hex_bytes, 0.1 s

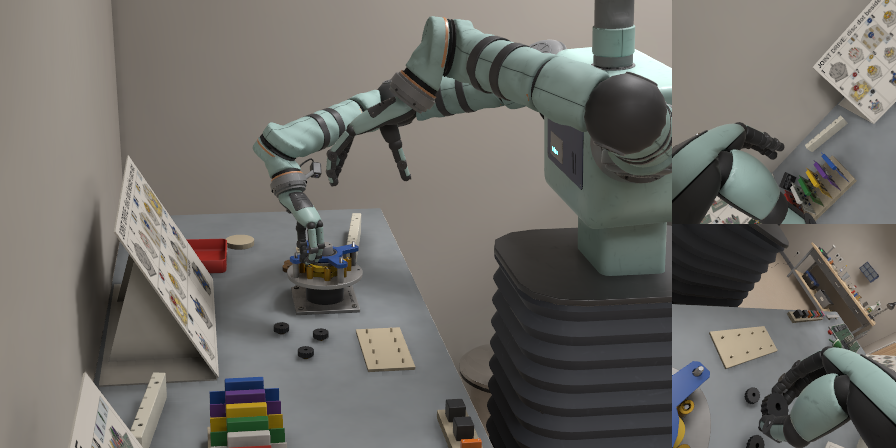R -47 726 1853, -1 100 0, 47 0 -88, 21, tips 13 22 104, 18 55 105, 4 55 105. L 48 455 1463, 0 100 0, 99 0 11, 81, tips 13 10 103, 18 -89 104, 3 -90 105. Base. Camera 859, 0 34 94, 100 0 0

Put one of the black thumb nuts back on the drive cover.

8C67C47EB7FF8005CFECB800800800800800800800800800800800800800800800000800800800800800800800800800800800800
